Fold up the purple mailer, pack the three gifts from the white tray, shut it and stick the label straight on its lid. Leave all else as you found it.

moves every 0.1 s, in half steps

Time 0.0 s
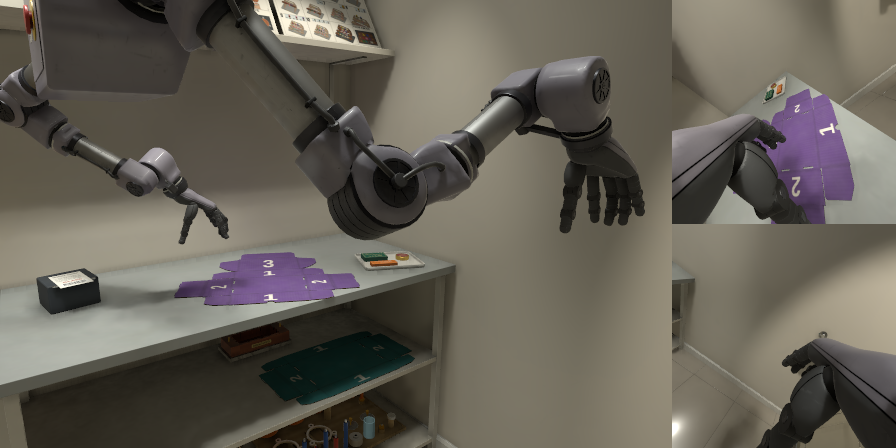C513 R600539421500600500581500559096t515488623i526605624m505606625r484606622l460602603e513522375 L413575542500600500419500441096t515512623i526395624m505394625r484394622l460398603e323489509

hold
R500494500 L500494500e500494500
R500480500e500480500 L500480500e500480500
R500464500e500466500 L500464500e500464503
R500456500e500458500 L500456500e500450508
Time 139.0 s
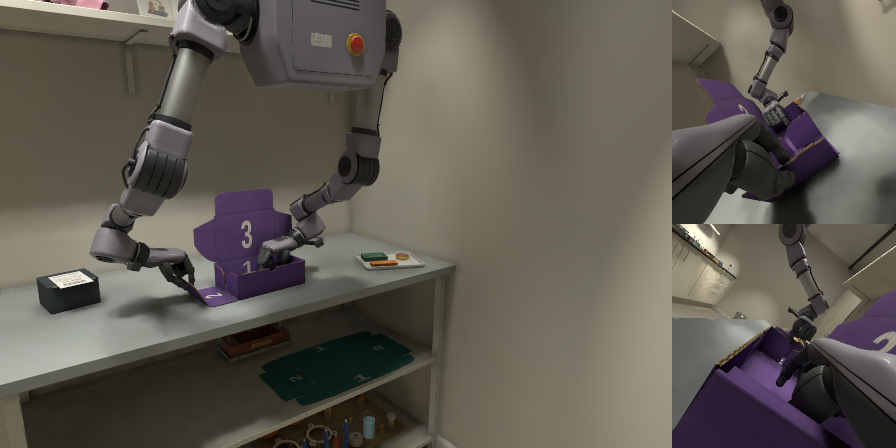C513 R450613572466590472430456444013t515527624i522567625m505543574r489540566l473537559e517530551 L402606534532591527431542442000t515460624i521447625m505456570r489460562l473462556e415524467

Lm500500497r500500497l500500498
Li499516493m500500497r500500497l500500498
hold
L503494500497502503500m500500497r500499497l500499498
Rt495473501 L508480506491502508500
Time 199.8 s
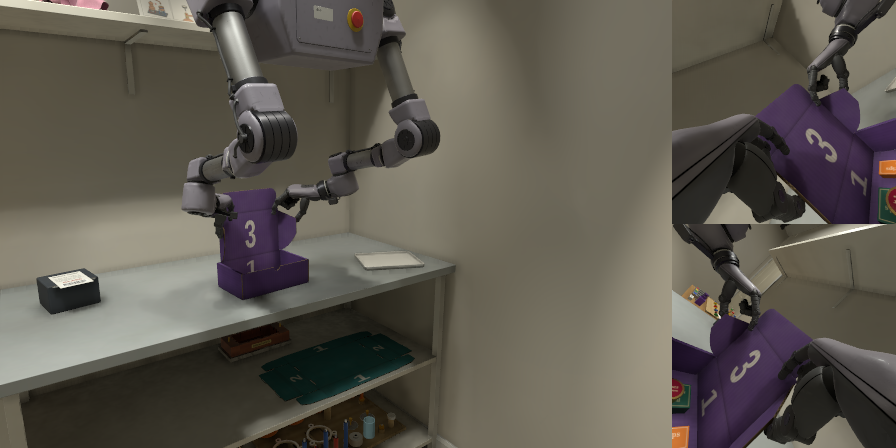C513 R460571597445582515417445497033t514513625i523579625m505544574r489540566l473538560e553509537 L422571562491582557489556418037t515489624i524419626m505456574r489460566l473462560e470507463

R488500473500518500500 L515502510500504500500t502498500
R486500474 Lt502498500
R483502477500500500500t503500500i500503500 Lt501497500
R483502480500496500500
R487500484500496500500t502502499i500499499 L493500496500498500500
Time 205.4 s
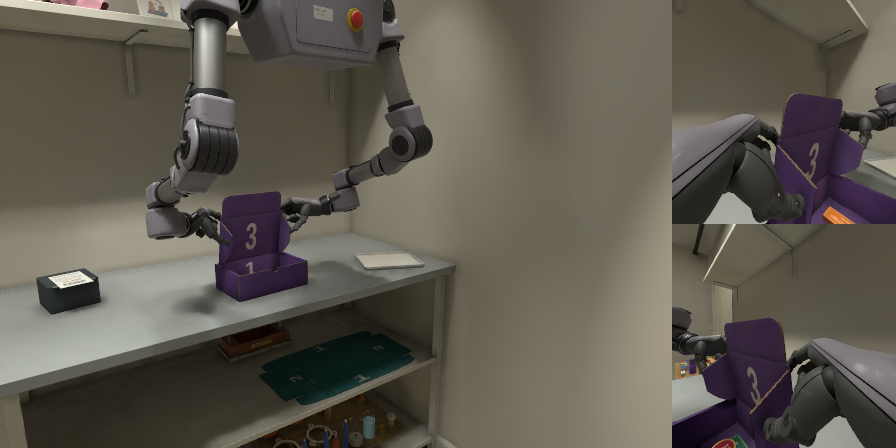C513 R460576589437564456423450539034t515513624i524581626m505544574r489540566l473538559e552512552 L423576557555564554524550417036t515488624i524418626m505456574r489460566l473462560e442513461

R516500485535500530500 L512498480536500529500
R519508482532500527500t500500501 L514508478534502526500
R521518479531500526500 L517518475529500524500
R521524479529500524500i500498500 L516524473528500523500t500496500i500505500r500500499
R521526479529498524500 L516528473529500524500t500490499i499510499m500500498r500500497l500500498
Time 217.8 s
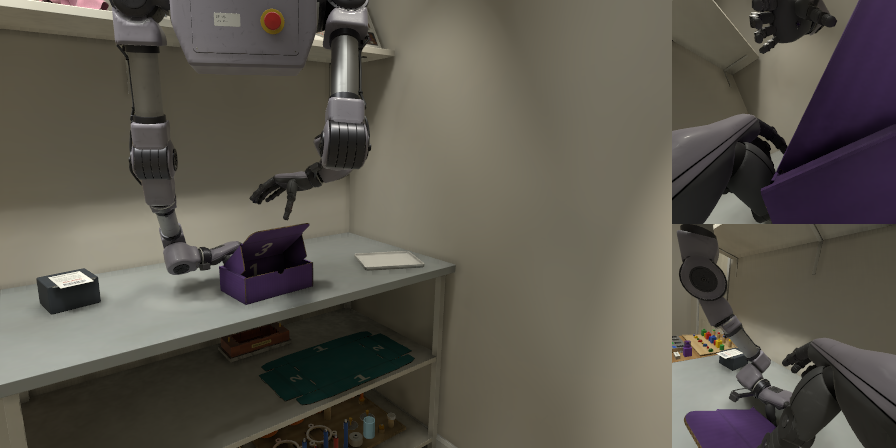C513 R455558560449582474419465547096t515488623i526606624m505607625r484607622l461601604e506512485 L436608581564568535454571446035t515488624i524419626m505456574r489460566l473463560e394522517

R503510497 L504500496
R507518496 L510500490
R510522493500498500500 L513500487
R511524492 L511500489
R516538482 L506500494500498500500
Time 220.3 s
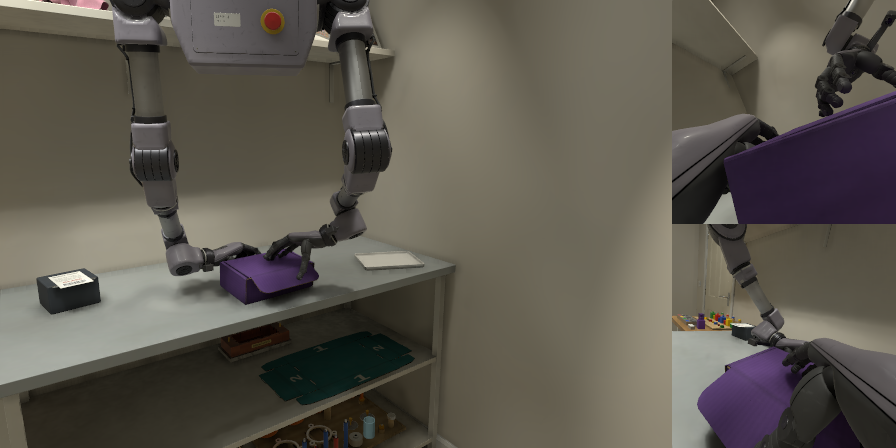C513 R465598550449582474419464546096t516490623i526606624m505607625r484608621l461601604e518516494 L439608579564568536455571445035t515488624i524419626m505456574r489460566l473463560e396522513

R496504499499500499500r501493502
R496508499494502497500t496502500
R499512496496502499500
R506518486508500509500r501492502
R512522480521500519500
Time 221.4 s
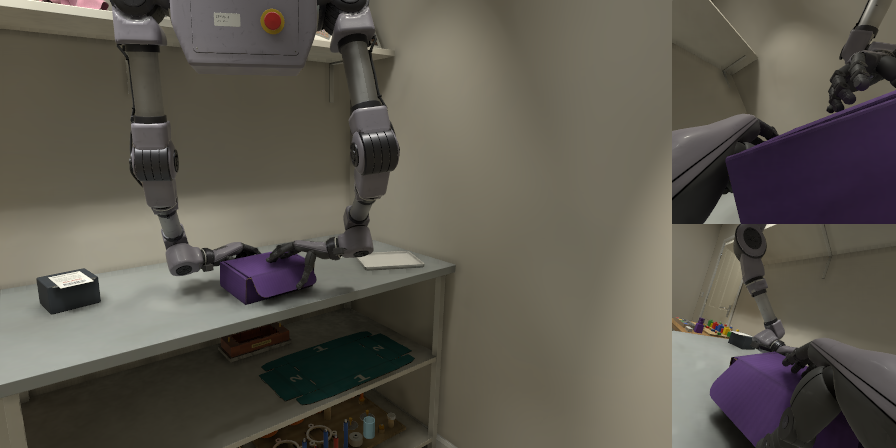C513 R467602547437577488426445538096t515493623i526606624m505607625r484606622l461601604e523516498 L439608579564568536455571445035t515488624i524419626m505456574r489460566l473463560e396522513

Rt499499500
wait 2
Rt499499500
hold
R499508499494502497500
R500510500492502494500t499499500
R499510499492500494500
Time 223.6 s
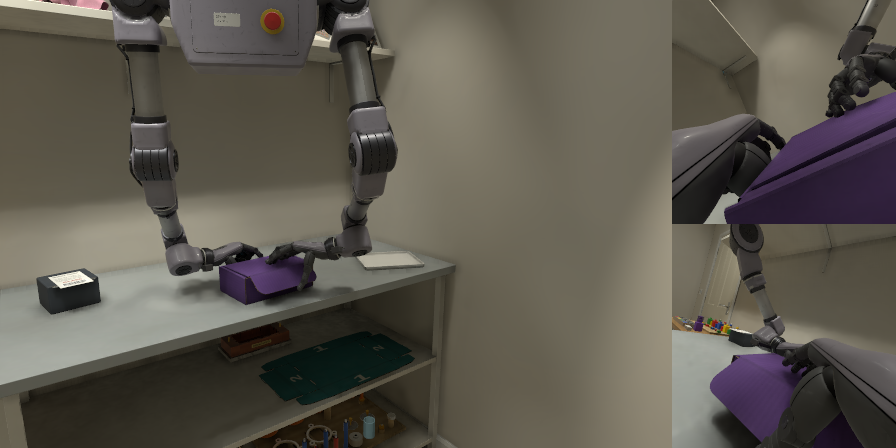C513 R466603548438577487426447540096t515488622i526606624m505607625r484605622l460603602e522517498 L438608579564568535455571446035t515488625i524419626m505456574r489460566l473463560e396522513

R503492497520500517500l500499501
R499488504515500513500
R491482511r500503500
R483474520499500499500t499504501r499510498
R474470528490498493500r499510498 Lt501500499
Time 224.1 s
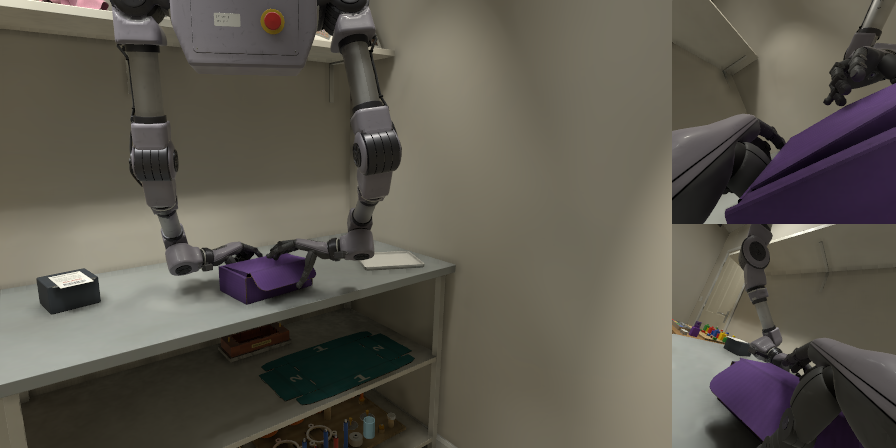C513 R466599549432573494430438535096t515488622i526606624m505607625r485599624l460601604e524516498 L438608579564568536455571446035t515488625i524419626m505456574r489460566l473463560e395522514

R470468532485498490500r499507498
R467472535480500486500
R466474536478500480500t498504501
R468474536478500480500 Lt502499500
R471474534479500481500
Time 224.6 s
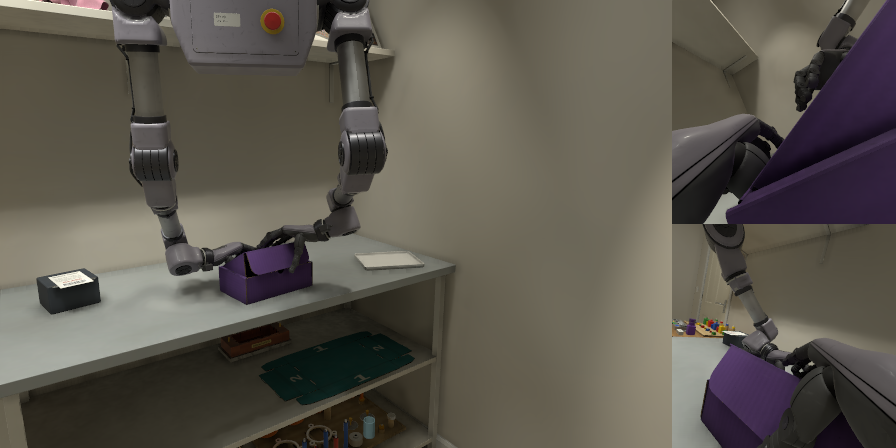C513 R459593556444580479421457544096t514488622i526606624m505607625r484606622l460601604e515517495 L438608579564568536455571445035t515488624i524420626m505456574r489460566l473463560e395522513

R477478528486500489500t499504501
R483478522 Lt501499501
R490484513
R494494506500500500500t500504501
hold
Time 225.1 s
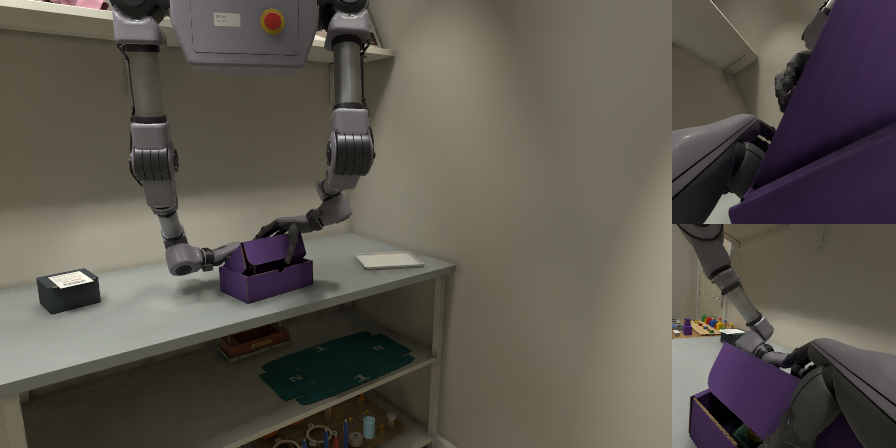C513 R456589560449582474419465547096t514489623i526606624m505607625r484606622l460601604e509517496 L438608579564568536455571445035t516487625i524420626m505456574r489460566l473463560e395522513

hold
hold
Rt500503500
Rt501503500
Lt499500500
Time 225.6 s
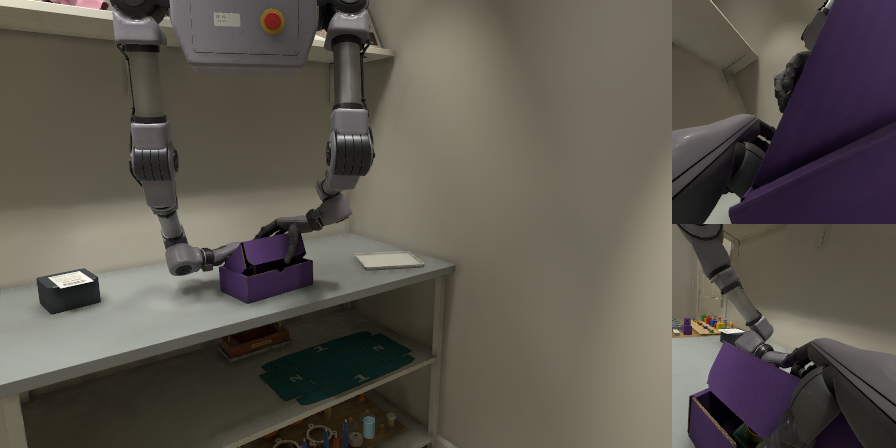C513 R456589560449582474419465547096t515490622i526606624m505607625r484606622l460601604e509517496 L438608579564568536455571445034t516487625i524419626m505456574r489460566l473463560e395522513

hold
R503494494
R513492482499496501500
R524488473499494501500
R532486466 Lt501501499
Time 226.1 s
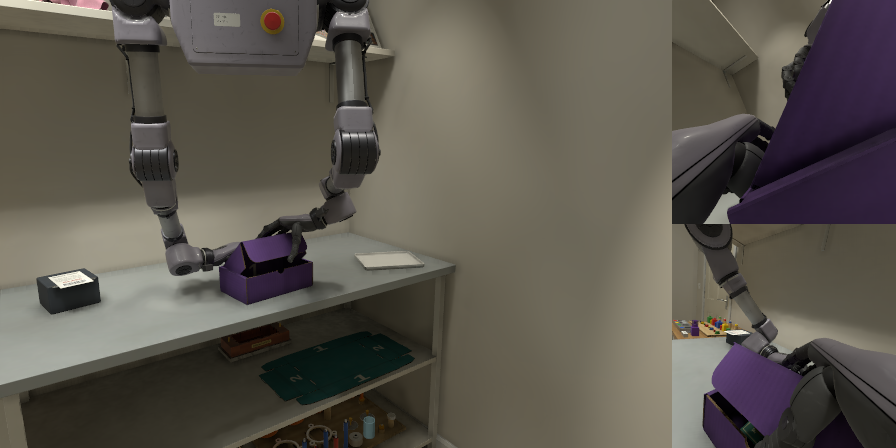C513 R459587556450582473418464545096t516491622i526606624m505607625r484606622l460601604e512516494 L438608579564568535455571445034t515487625i524419626m505456574r489460566l473463560e396522513

R532482464
R529478466
R520470478t499498501
R510460490t500496500 Lt500500501
R503462497t500497500
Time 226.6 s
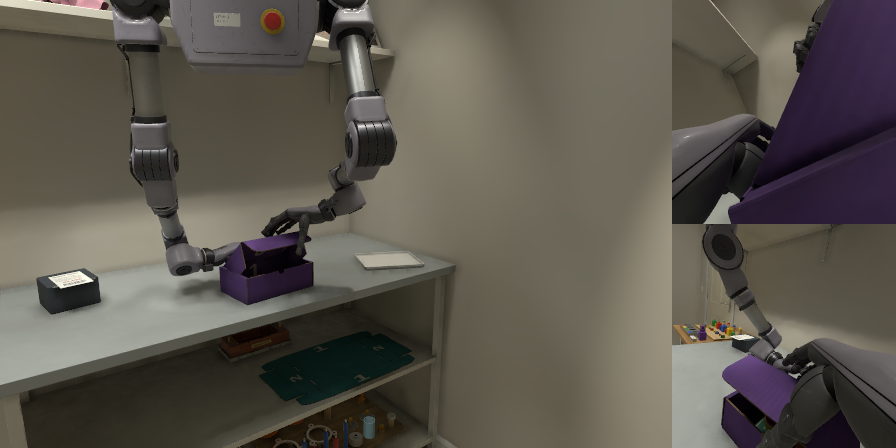C513 R465579550450582473418464545096t515488623i526606624m505607625r484606622l460601604e520512486 L439608579564568536455571445035t515488624i524419626m505456574r489460566l473463560e396522513

R500478500
hold
hold
hold
R496492507496500496500t500503501i499492502m500497500r500497500l501497502
R491482514493498493500t500507501i499490501m500493500r501493500l501496502
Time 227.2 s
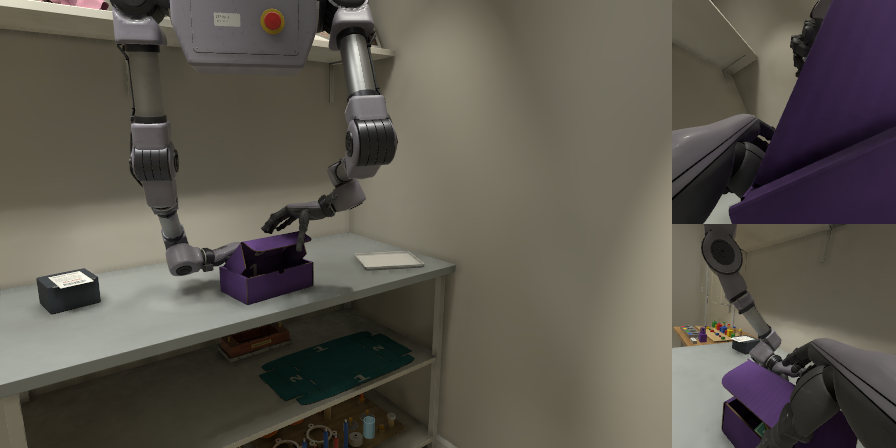C513 R465577551451582471417466545096t515489623i526604625m505606625r484605622l461600604e519511485 L439608579564568536455571445035t515488625i524419626m505456574r489460566l473463560e396522513

R490476515492498491500t500510501i499492501m500490500r501491500
R493476515490500490500t500506500i500496500m500495500r500495500l500498501
R491480517489500491500t500504500i500498500m500495500r500495500
R487488518492500494500t500509501i500494500l501497501
R486498517t500501500i500499500m500499500r500499500l500499500
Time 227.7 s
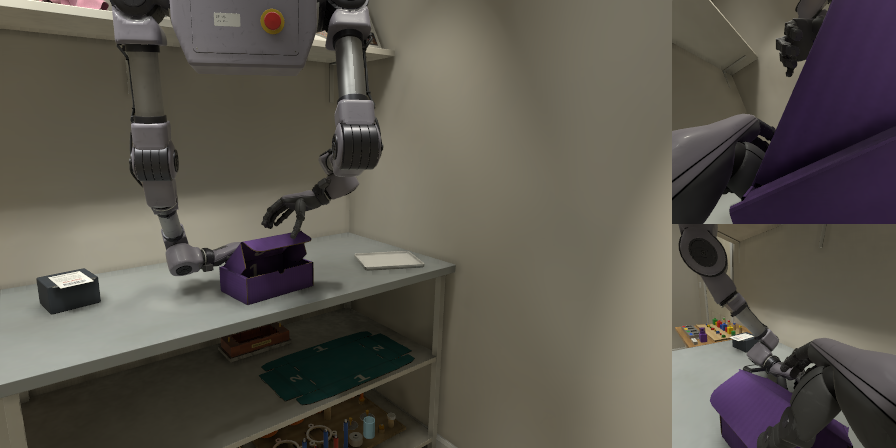C513 R462572555457583464415476547079t515500625i525593625m505595625r485595622l462596606e512513487 L439608579564568536455571445035t515488625i524419626m505456574r489460566l473463560e396522513

R486506514499500499500i500501500m500499500r500499500l500498501
R490512510l501497501
R497516506l500498501
R501524501
R500530500
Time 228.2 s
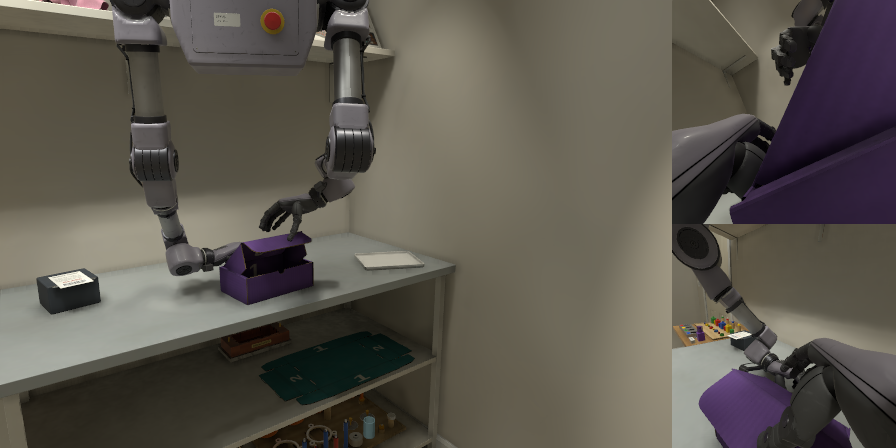C513 R460575557457583463415477547080t516499624i525594625m505595625r485594622l462593607e509515490 L439608579564568536455571445035t515488625i524419626m505456574r489460566l473463560e396522513

R496534504t499500500
R493538507
R490538513
R487536515t498502500
R486530514t498504500
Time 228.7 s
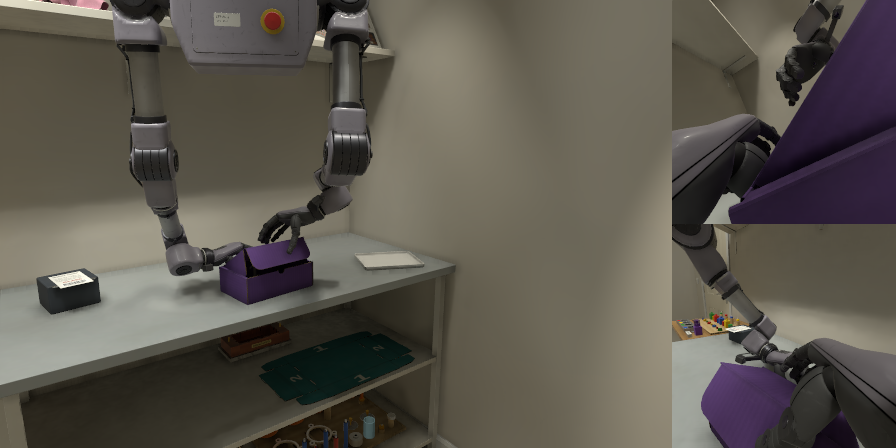C513 R458585559457583463415477547084t516496624i525594625m505595625r485594622l462593607e507517496 L438608579564568536455571445035t515488625i524419626m505456574r489460566l473463560e396522513

R487522513t497505501
R493518507506500503500t497506501 Lt500500499
R499520501508500506500t497507501
R504520496513500510500t497509501
R504520496515500513500t496510501
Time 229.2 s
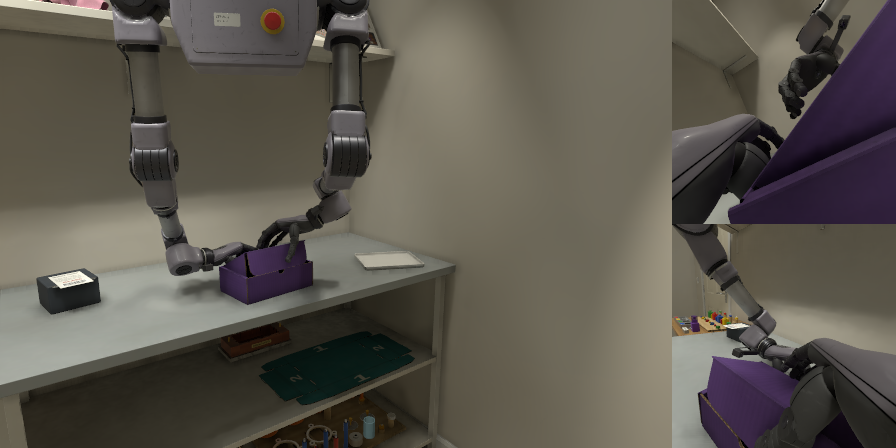C513 R457591560455583467416472546084t517495624i525594625m505595625r485594622l462593607e508518498 L438608579564568536455571445035t515488624i524419626m505456574r489460566l473463560e395522513

R503514497507500507500t496510501
R499508501496500499500t495510501
R497504503490500493500 Lt501500501
R497502503492500491500
R500504500493500493500
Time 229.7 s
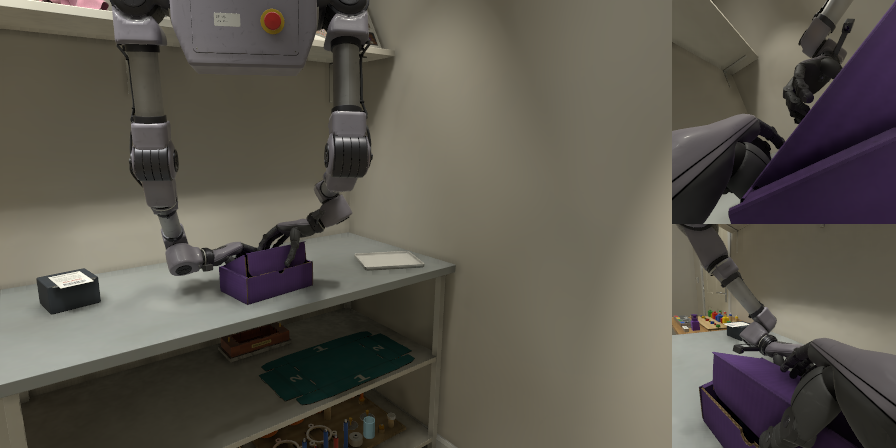C513 R458593560456583465415474547078t514501624i525594625m505595625r485596621l462593607e508519500 L438608579564568536455571445035t515488624i524419626m505456574r489460566l473463560e396522513

R504504496494500494500t499505501
R507506490494500494500
R510510487t500504500r500496501
R513514485499498499500t500504500r501494502
R514518483501498501500t501504500i500497500r500496501l500501500 Lt500499500i500501500
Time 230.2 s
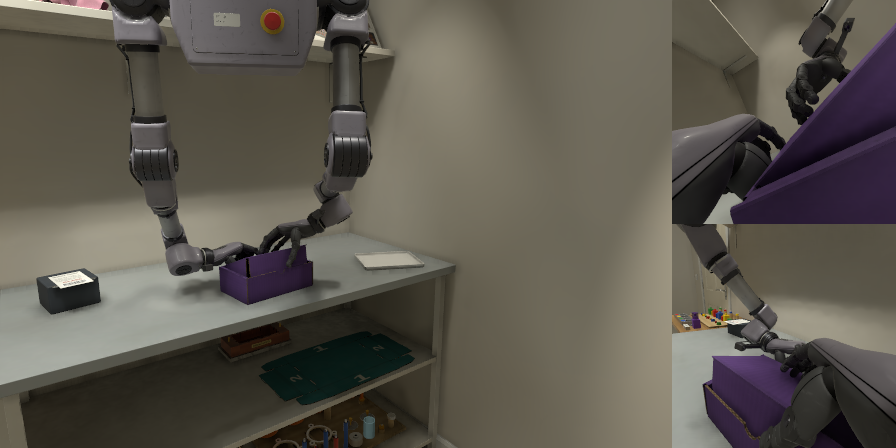C513 R459594559457583464415476547080t513500625i525594625m505597625r484601621l462595607e509518499 L438608579564568536455571445035t515488625i524419626m505456574r489460566l473463560e396522513

R513520485503500503500t501506501i500496501r500496501
R509520486504500504500t501505501r500497501 Lt500500499
R506520489t500505500m500495500l500499500 L499500501i500499500
R501518493t499504500i500498500m500496500 L497500503t500501500i500499500
R500516494t499504500r500496501l500498501 L494500506
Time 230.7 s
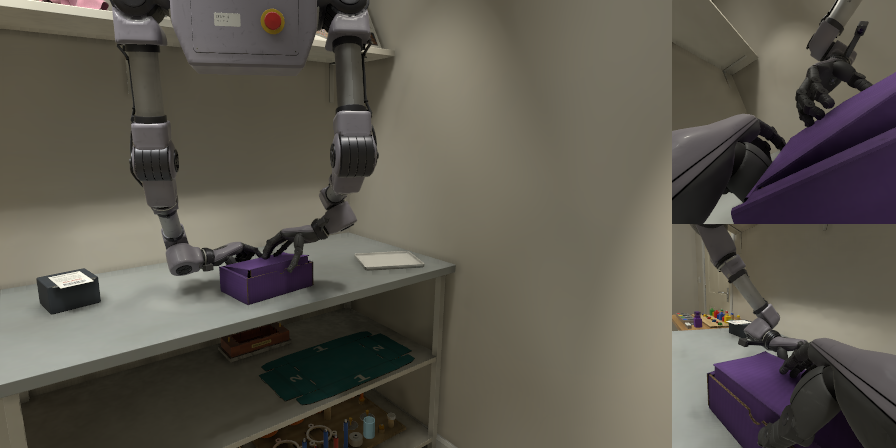C513 R461597557454583468416471546074t517503625i524590626m505595625r484603621l462595607e511518499 L438608579564568536455571445035t515488624i524419626m505456574r489460566l473463560e395522514

R500516494t498502500r500497501l500498501 L491500508
Rt498501500i500501499m500499500
Rt498500500l500499500
Rt498500500i500502500 L499500499
hold
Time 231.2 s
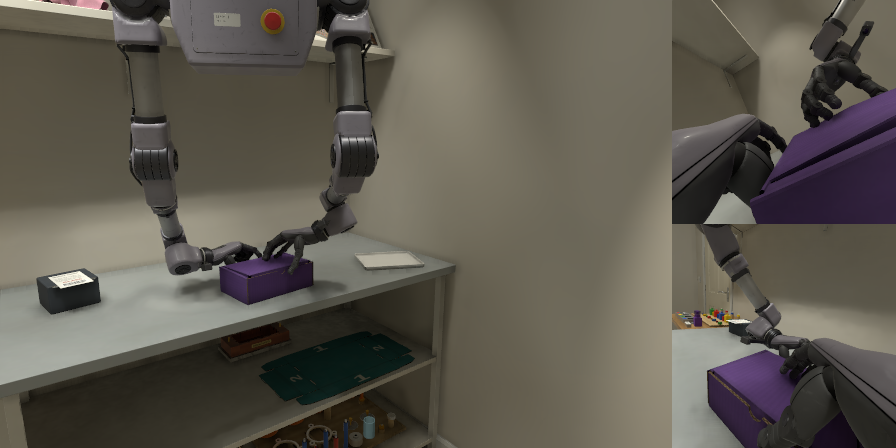C513 R461598557454583469416470546075t516502625i524591626m505593625r484603621l462594607e512519500 L437608580564568536455571445035t515488624i524419626m505456574r489460566l473463560e395522515

Rt499500500i500501500l500498501
Rt499500500
R500504494
R504488490t499500500l500499500
R509472483496500499500m500501500
R519476468499500501500t499498500i500503500r501494500
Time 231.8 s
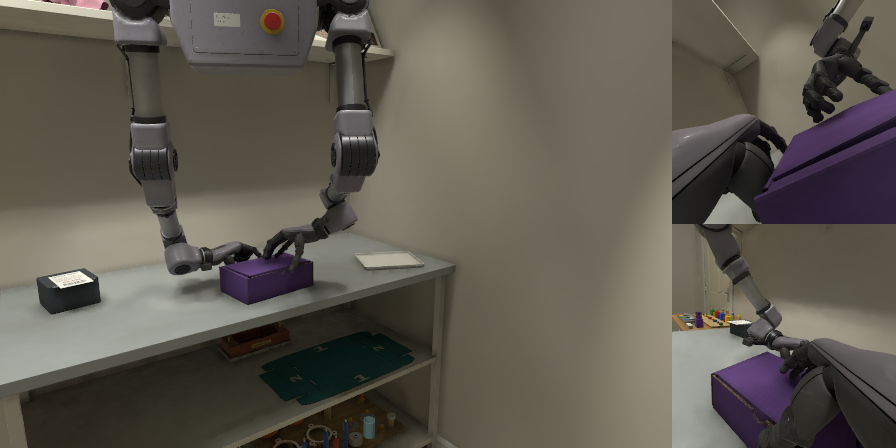C513 R462595555454583468416472546076t515501625i525591626m505594625r484600622l463591608e512518497 L437608580564568536455571445035t515488624i524419626m505456574r489460566l473463560e395522515

R529494452501500501500
R530510448503502503500
R523516458i500501500
R514520478501500501500
R504520493
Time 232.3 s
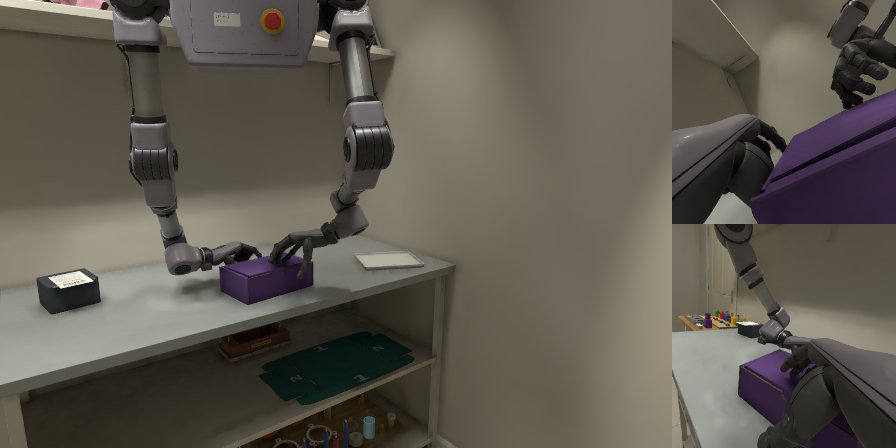C513 R468597545452582469417469546080t515499625i525594626m505594625r485595621l463590609e519514490 L437608580564568536455571445035t515488624i524419626m505456574r489460566l473463560e395522515

R500520500l499502499
R500520500l499503499
R500514500r500499501
Rl499504498
Rr500496502l499504498
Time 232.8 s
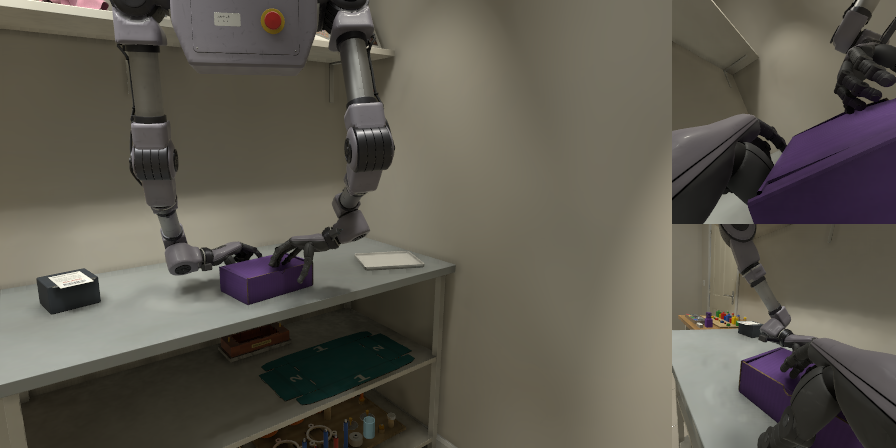C513 R468600544451582471417467545080t515499625i525594626m505594625r485597621l462592608e519515492 L437608580564568536455571445035t515488624i524419626m505456574r489460566l473463560e395522515

Rl499503499
Rl500502499
Rr500496502
Rr500496502
Rr500495502
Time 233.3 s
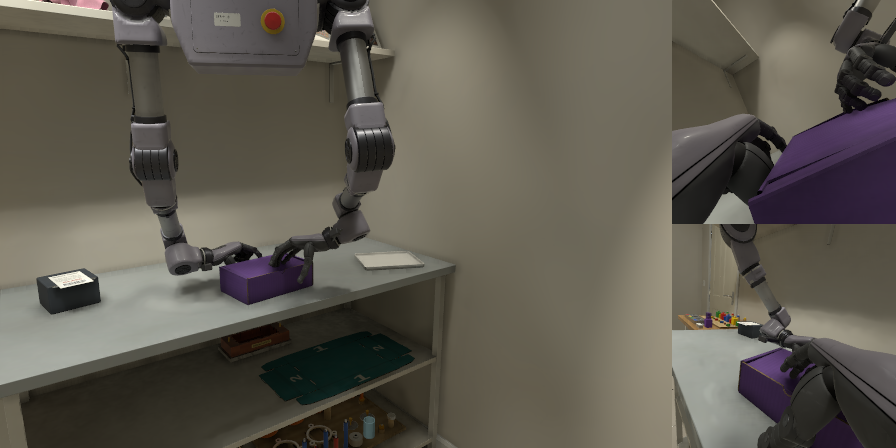C513 R468599545451582471417466545080t515499625i525594626m505594625r485596622l462594607e520515492 L437608580564568536455571445035t515488624i524419626m505456574r489460566l473463560e395522515

L496496501
R497502500 L489476500
R497492500r500495501 L479454496
R497484500 L475440488
R499470501499500499500r500499499 L470428484500500503500
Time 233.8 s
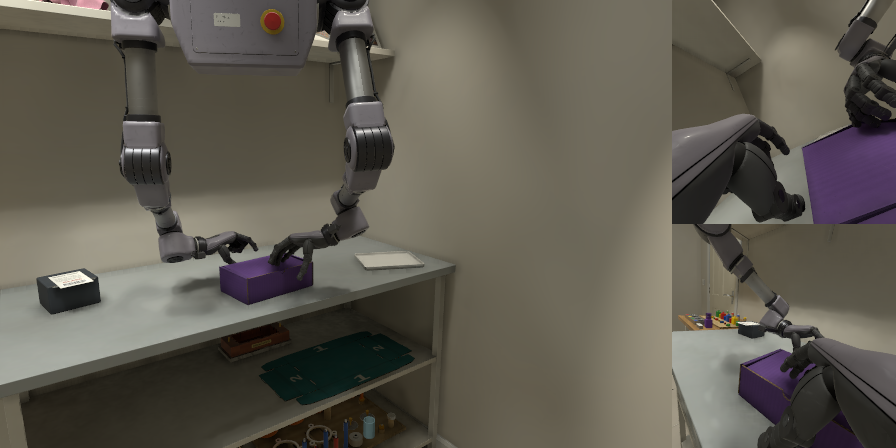C513 R468597545452582470417468546080t515499625i525594626m505594625r485591623l462594607e519514490 L433598579563569535454570445035t515488624i524419626m505456574r489460566l473463560e396523500

R501458507504496499500r500502499 L465418476500506508500
R505450517518482496500r500503499 L465426450498518521500
R510442530534470495500 L467436429498532533500
R512440536541466493500 L470446418498538538500
R512442536541464493500r500501500 L471452416497538540500
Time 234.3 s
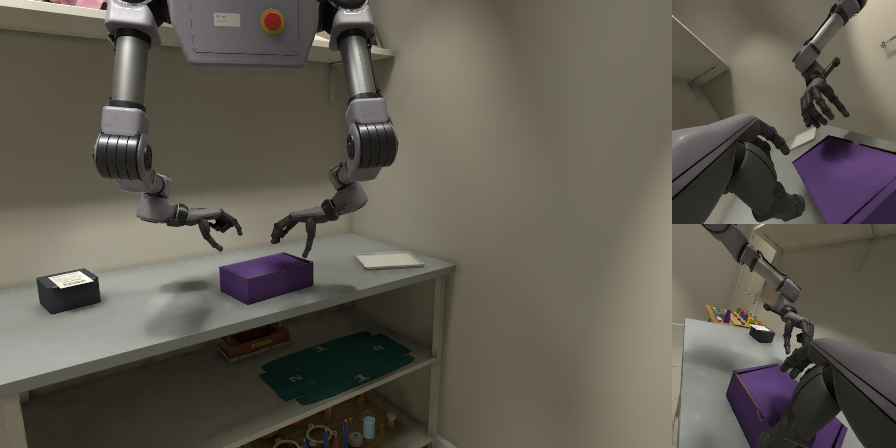C513 R470582552461591483408464518080t515499625i525594626m505594625r485594622l462594607e521512487 L423580561550584520427553458035t515488624i524419626m505456574r489460566l473463560e395518476

R512442536542464495500 L470452415495540541500
R512446533540466495500 L473456420495538538500
R507468518523480497500 L485474453497524523500
R501488507 L495490483500510508500
hold
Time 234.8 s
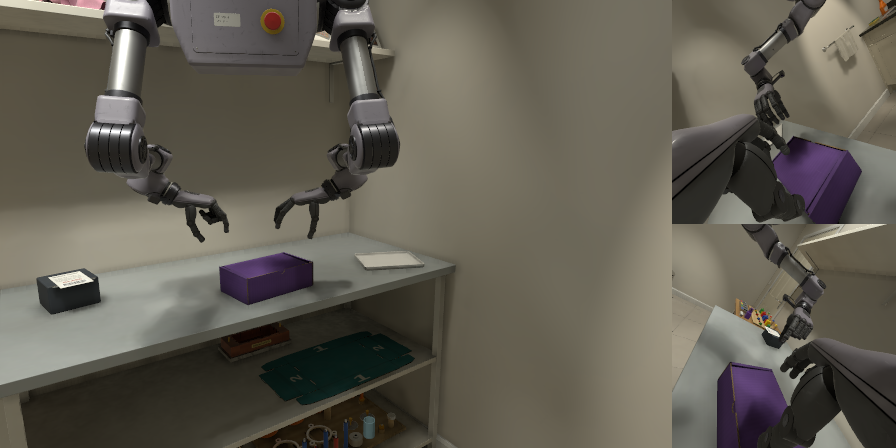C513 R472573558466594497407466491080t515499625i525594626m505594625r485595622l462594607e522513489 L418573548533594509409534475035t515488624i524419626m505456574r489460566l473463560e397513465

R500502500500500500500 L500502500
hold
R500500500
hold
L501500501
hold
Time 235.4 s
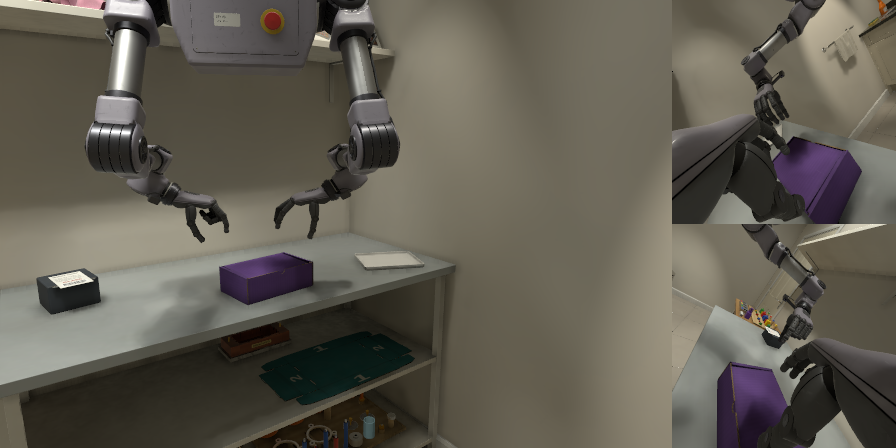C513 R472573558466594497406466491080t515499625i525594626m505594625r485595622l462594607e522513489 L418573548533594509409534475035t515488624i524419626m505456574r489460566l473463560e397513466

L503500500
hold
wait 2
Li500499500m500500501
Lt500505501i501493501m500499512
Lt500514501i501484501m500491532
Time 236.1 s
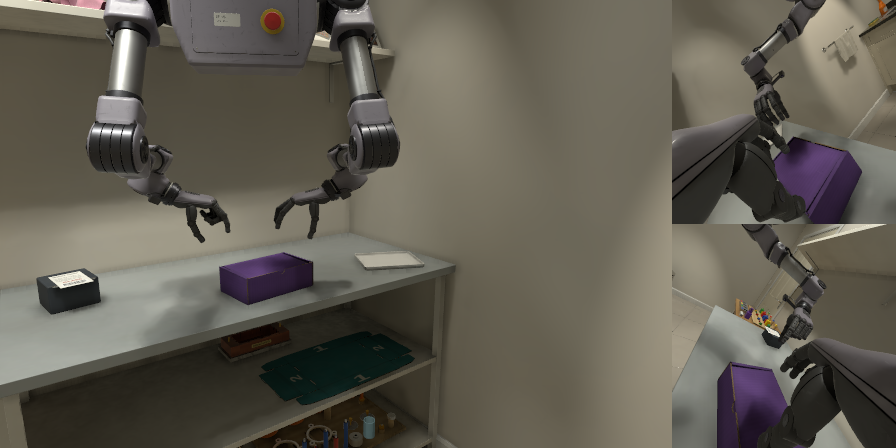C513 R472573558466594497406466491080t515499625i525594626m505594625r485595622l462594607e522513489 L418573548533594509409534475041t515492625i524414626m505456583r489460566l473463560e398513466

Lt500520499i502482500m500463546
Lt500518498i502484498m500441536
Lm500455516
Lm500473502
Lm500490499
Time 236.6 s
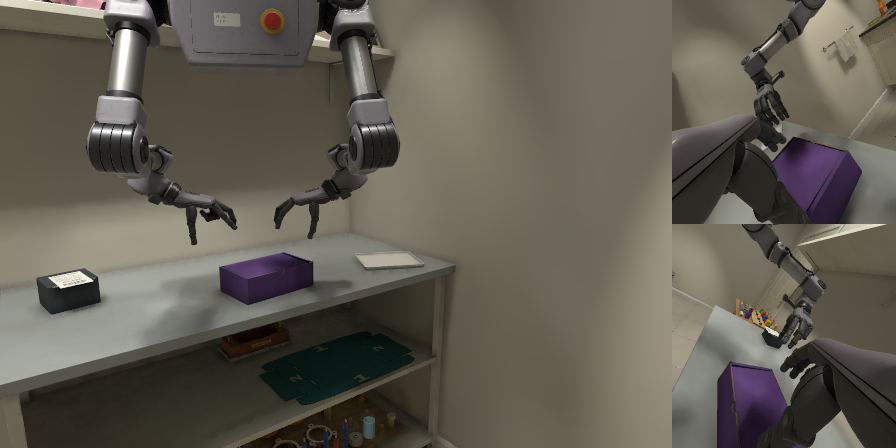C513 R472573558466594497406466491080t515499625i525594626m505594625r485595622l462594607e522513489 L418573548533594509409534475096t515512623i526397625m505397626r489460566l473463560e398513466

hold
Rl500498501
Rt510507501i501506499m500502500 Lm500499500
Rt541530497i502517495m500516500r499507499l500501500
Rt556556481i504536483m500537494r498522495l498509496
Rt542575462i504535480m500546484r496539485l496517490
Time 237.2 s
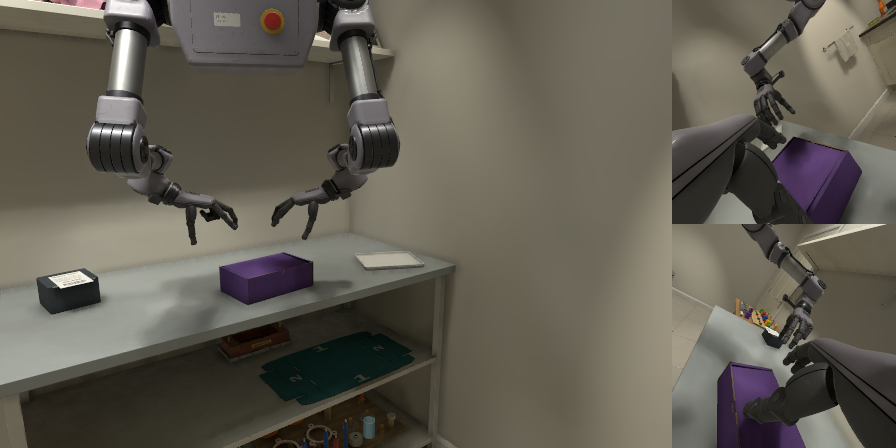C513 R472573558466594497406466491072t557527621i527614619m505614625r484604620l462596606e522513489 L418573548533594509409534475096t515512623i526397625m505394625r489460566l473463560e398513466

Rt501576454i503528479m500538479r497534484l495523483
Ri502514486m500517488r497524483l495520482
Rt482522487i501506493m500509491l497513488
Rt489507497i500503497r499507493l499505494
Rl499503497
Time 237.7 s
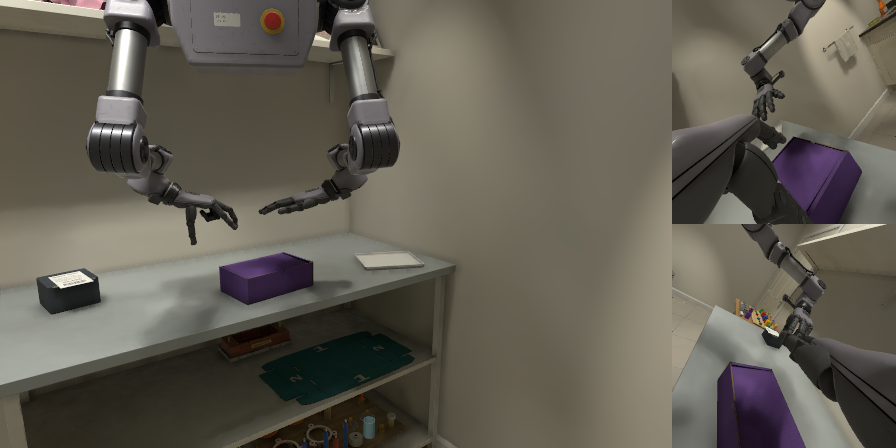C513 R472573558466594497406466491030t558602575i530643597m505652603r480643599l456620588e522513489 L418573548533594509409534475096t515512623i526396625m505394625r489460566l473463560e398513466

Rl500502497 B500499501
B500497507
B499493517
B498488528
B498484539
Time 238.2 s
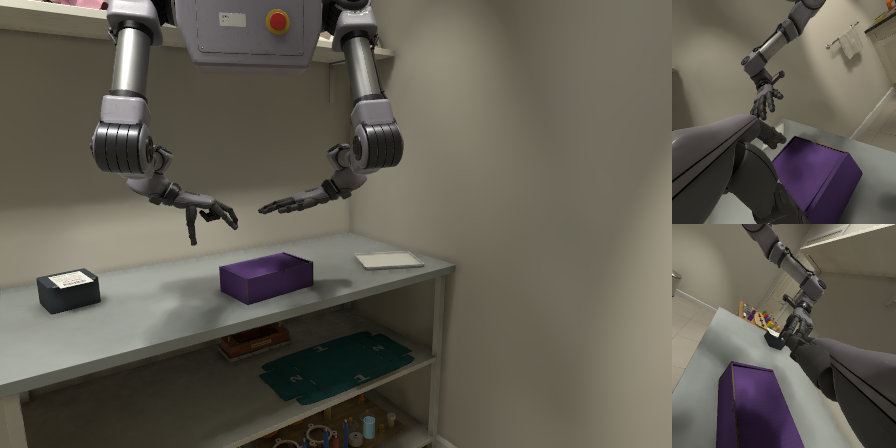C513 R473573559466594495407466487029t555604575i530644597m505653602r480645597l456622585e525513492 L419573546532594511411534471096t515512623i526396625m505394625r489460566l473463560e402513463

L501502501 B498480547
B498476556
B498473564
B498471570
B497470573
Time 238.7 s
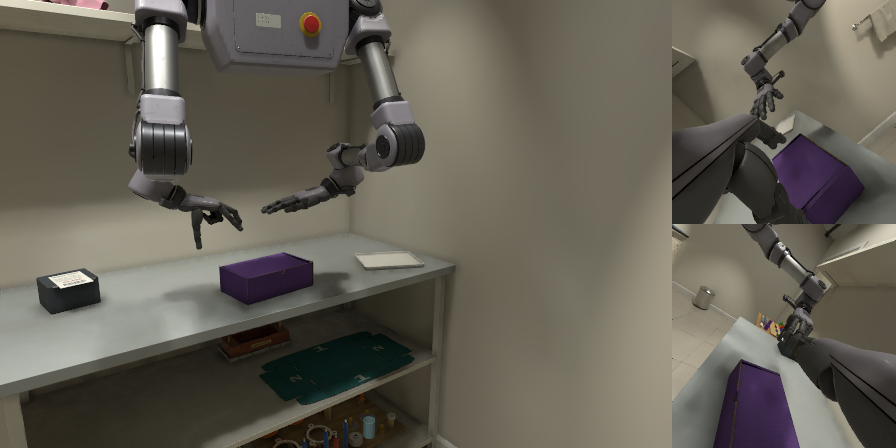C513 R474573564468594488412466467029t555604575i530644597m505653602r480645597l456622585e540513510 L424574540529594518419534452096t515512623i526396625m505394625r489460566l473463560e426513455

B497468576
B498467580
B498467578
B498467579
B498469575
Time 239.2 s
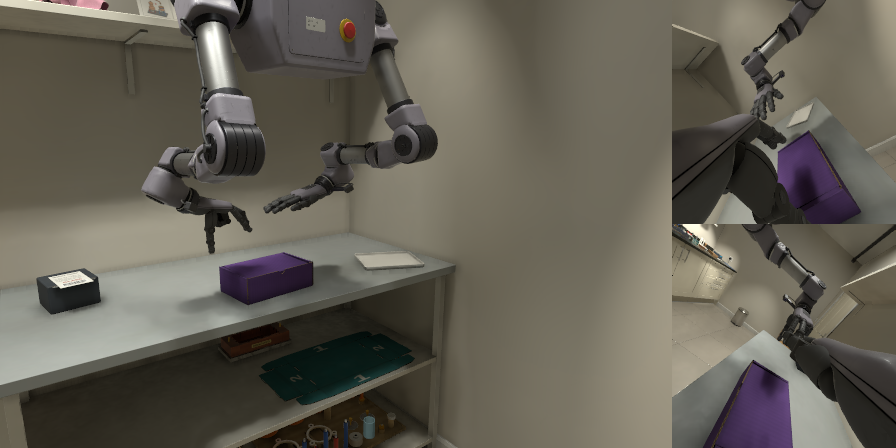C513 R474573570473594479426466442029t555604575i530644597m505653602r480645597l456622585e552513539 L433573533523594526437534430096t515512623i526396625m505394625r489460566l473463560e460513453

L500500500 B498471571
B497473565
B497476559
B498478552
B499482542
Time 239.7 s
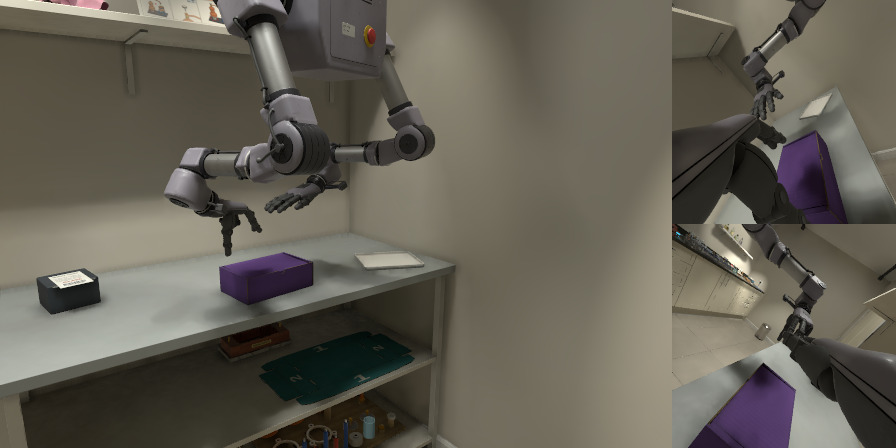C513 R472573576479594473441466426029t555604575i530644597m505653602r480645597l456622585e556513563 L442574530516594530455534417096t515512623i526396625m505394625r489460566l473463560e486513458

B499486533
B499491523
B499495512
hold
hold
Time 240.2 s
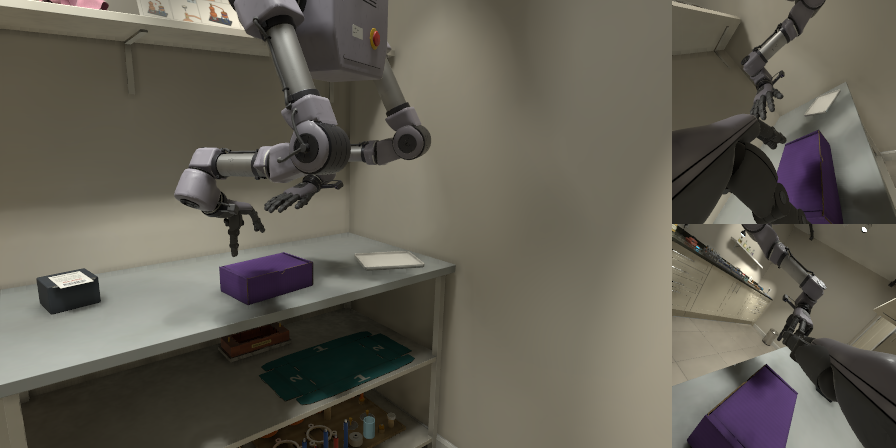C513 R471573577481594472447466422029t555604575i530644597m505653602r480645597l456622585e556513572 L444573529514594531462534414096t515512623i526396625m505394625r489460566l473463560e494513461

hold
hold
hold
hold
L487500504492480480500t500491502i500503501m500503500
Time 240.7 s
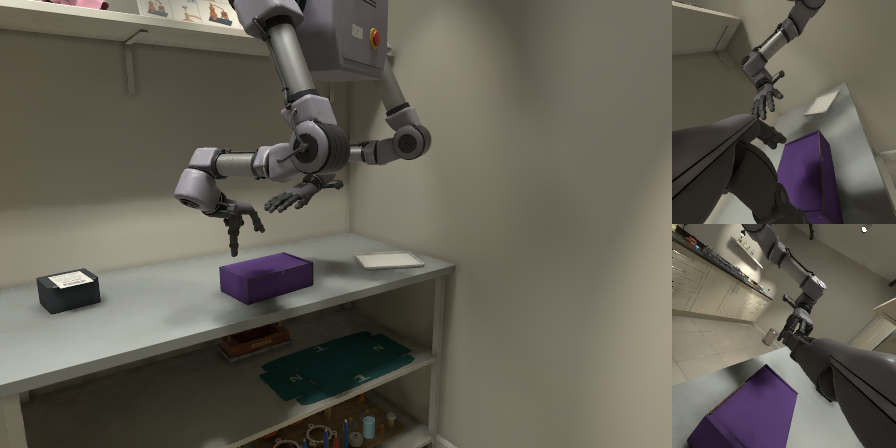C513 R471573577480594472447466422029t555604575i530644597m505653602r480645597l456622585e556513571 L444573529515594531464534413096t515512623i526396625m505394625r489460566l473463560e494513461

L474500508485458462500t500488502i499506501m500507500
L466500511482450453500t500486501i499509500m500510500
L467502512482450453500t500488500i499509499m500510500
L466504511485450453500t500490500i499508499m500510500
L463504511486450455500t500490500i499509500m500510500
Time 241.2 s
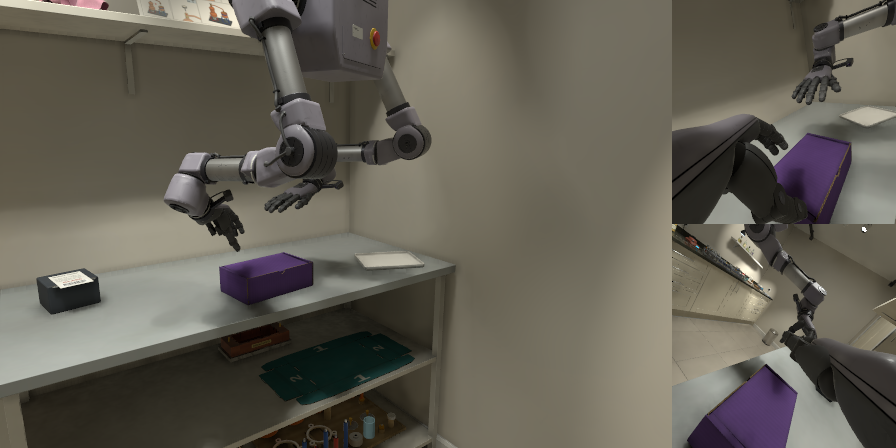C513 R471573577480594472447466422029t555604575i530644597m505653602r480645597l456622585e556513571 L436574532542586530520523405068t515492624i524411625m505409625r489460566l473463560e488515460

L459504509488450453500t500489500i499510500m500511500
L457504511491450453500t500489500i499510500m500511500
L453506509491448453500t500490500i499510500m500511500
L452508508492450455500t500491500i499510500m500511500
L448508506493448453500t500491500i499511500m500511500
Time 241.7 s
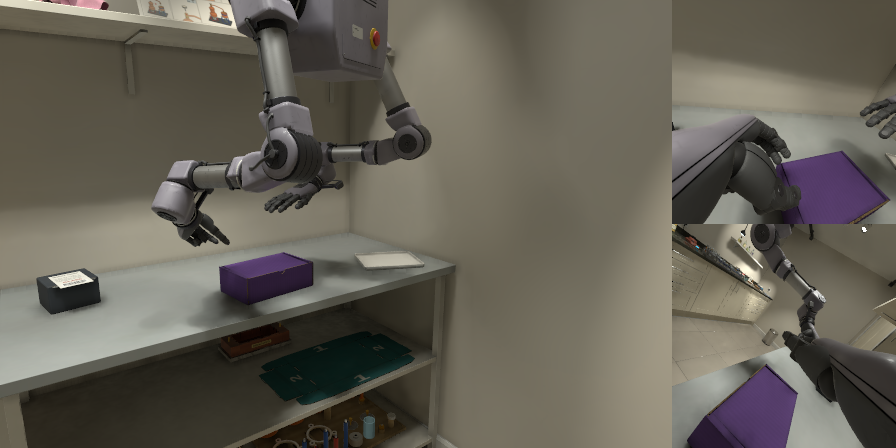C513 R471573577480594472447466422029t555604575i530644597m505653602r480645597l456622585e556513571 L424575535558566547566495425035t515477625i523427625m505426625r489460566l473463560e481517460

L446508505496448453500t500497500m500511500
L443510502498448455500t500497500i500505500m500505500
L442512501498448455500t500500499i500501500m500501500
L439514498501448455500t501489497i500506498m500504498r500500499l500500499
L436514495501446455500t500499500i500502500m500502500r500499500
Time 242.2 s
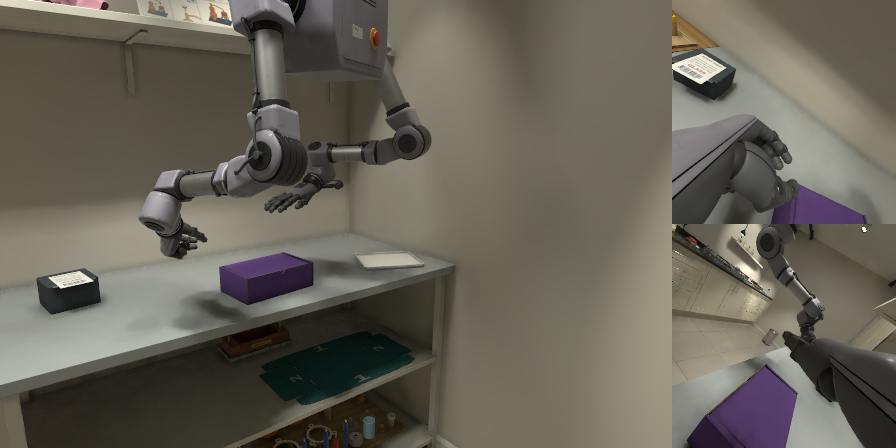C513 R471573577480594472447466422029t555604575i530644597m505653602r480645597l456622585e556513571 L408577537552541575584460464017t516468623i522436624m505435624r489460565l473463559e474518460

L432516491503444455500t500498500i500502500m500502500
L434516486506446458500t501486496i499508498m500508497r500500498l500499498
L432518482508446456500t499500500i500501500m500501500r500501500l500500501
L431520481509446458500t499505502i500497501m500498501l500500501
L430522477510444459500
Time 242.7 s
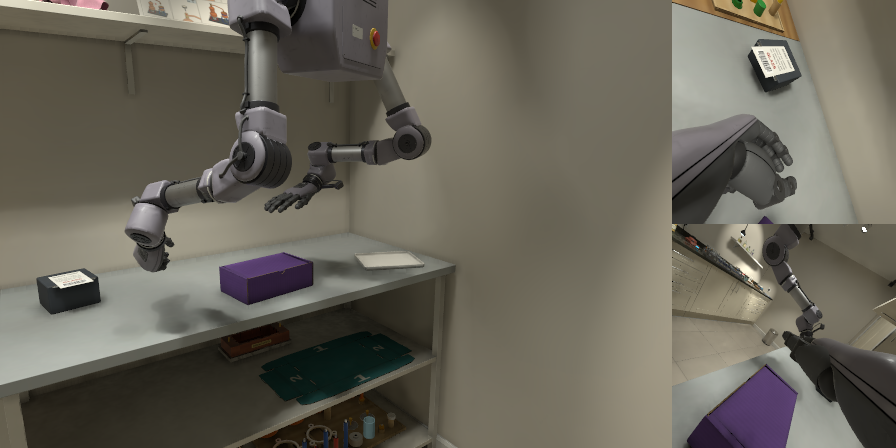C513 R471573577480594472447466422029t555604575i530644597m505653602r480645597l456622585e556513571 L388581533520519596569428500016t515468624i522437625m505437625r489461565l473463559e467519460

L430522474512444461500t500504501
L430524468515442461500
L433526465517444461500
L434528461519444462500
L434530455519444465500
